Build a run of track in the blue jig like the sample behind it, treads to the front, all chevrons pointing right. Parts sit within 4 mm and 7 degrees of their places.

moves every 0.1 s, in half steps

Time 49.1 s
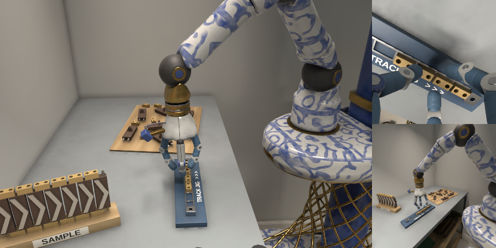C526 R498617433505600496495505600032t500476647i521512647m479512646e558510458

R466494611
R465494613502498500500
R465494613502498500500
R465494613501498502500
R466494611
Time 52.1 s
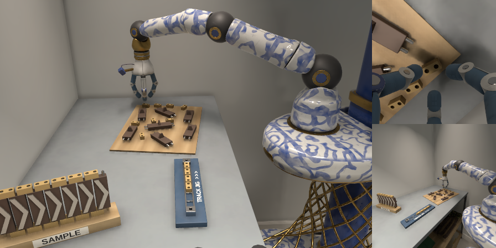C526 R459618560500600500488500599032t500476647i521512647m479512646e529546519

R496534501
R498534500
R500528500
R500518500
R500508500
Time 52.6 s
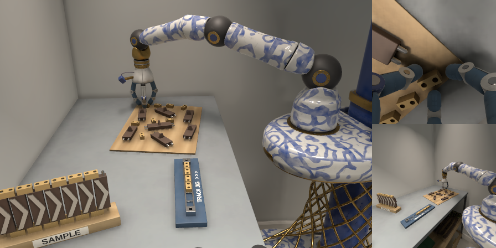C526 R458625560500600500488500599032t500476647i521512647m479512646e528549520

R500502500
hold
Rt500503500i497498500m502498500
Rt500505500i495497500m504497500
Rt500505500i495497500
Rt500505500i495497500m504498500
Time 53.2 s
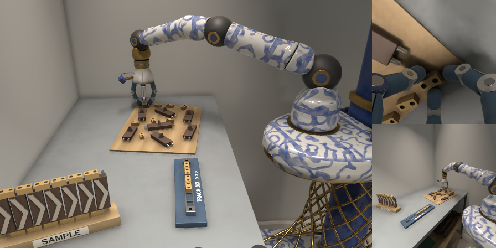C526 R458626560500600500488500599024t500480647i517510647m482510647e528549520

Rt500505500i495497500m504498500
Rt500505500i495497500m504498500
Rt500505500i495497500m504497500
Rt500501499i497499498m502499499
Rt500504498i494496496m506497497
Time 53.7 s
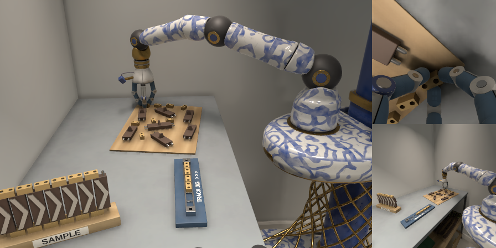C526 R458625560500600500488500599015t500485647i513507648m486508647e528549520

Rt500505497i494496496m506496496
Ri495497498
Ri496498498
Rt500504498
Rm504496498
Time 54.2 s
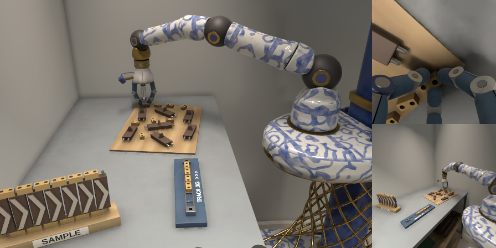C526 R458626560500600500488500599013t500486646i511506646m487508646e528549520

hold
R500496500500498500500
R500484498
R501468494500498500500
R509456469500488500500
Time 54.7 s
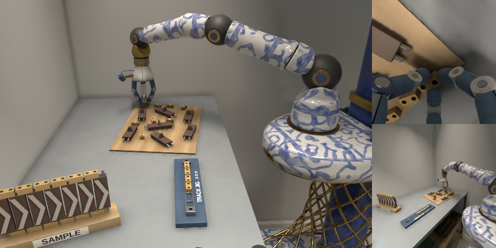C526 R458622560500600500486500599013t500486646i511506646m486508646e528547519

R518450441500478498500
R526460414499468498500
R532476399499460498500
R534490391499458498500
R535494387499456496500
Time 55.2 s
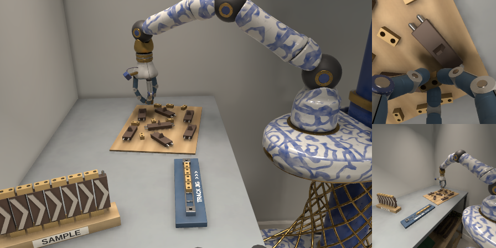C526 R465614537501600500458500591013t500486646i511506646m486508646e535526505

R532498388497456495500
R534498389497458495500
R534500389497458497500
R534498389497458497500
R532498390497458497500
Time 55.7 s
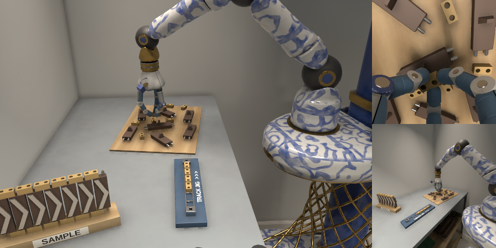C526 R474614507503600499426503567013t500486646i511506646m486508646e543515492

R532498390497458497500
R534500391497456497500
R534500389497456497500
R534498389497458497500i497498499m505495497
R534498391497458497500
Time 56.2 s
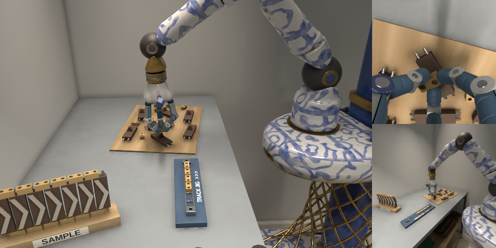C526 R483614478506600499406506532013t500486646i511506646m486508646e549510483

R534500391495458497500
R532500388495458497500i499499499m504496498
R534498389495458497500
R534498389494458499500
R532500390494458499500
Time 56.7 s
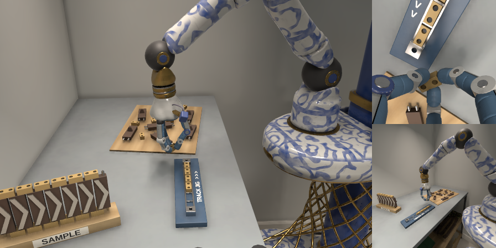C526 R492614448508600498401508493013t500486646i512507646m486508646e551509474

R532500390494458499500
R534502391494458499500
R534502391494458499500
R533508395494460499500
R529516404494464499500
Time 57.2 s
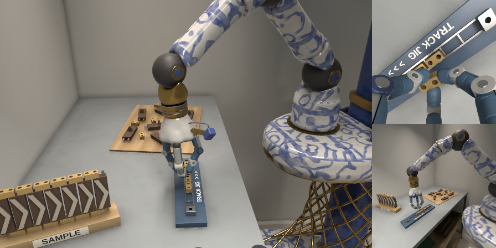C526 R500615418511599497411508455013t500486646i512507646m486508646e551514463

R521524437494476499500
R512526468496488499500
R502514490498496500500
hold
R500500500
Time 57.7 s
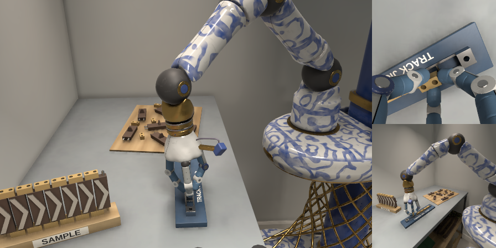C526 R503619409512599496417508445013t500486646i512507646m486508646e548518459

hold
R500502500
R500510502498498500500
R499518504499496498500
R499516504
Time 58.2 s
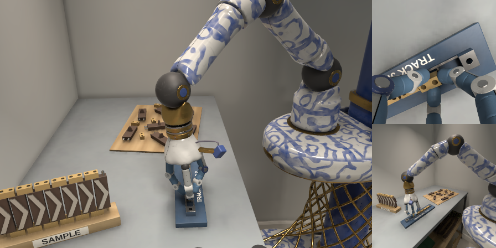C526 R503622410513599496418508443013t500486646i512507646m486508646e547518459

R500510502
R500504502
hold
R500502500503500507500
R502504499506500512500
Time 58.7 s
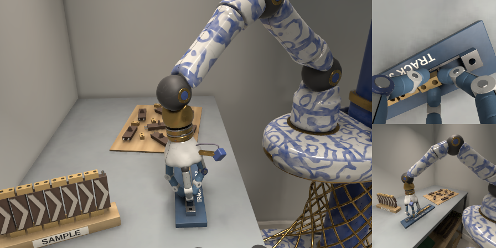C526 R503623410510599497418507443013t500486646i512507646m486508646e547519458

R502502499506500510500
hold
hold
hold
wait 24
Rt500503498m503497498
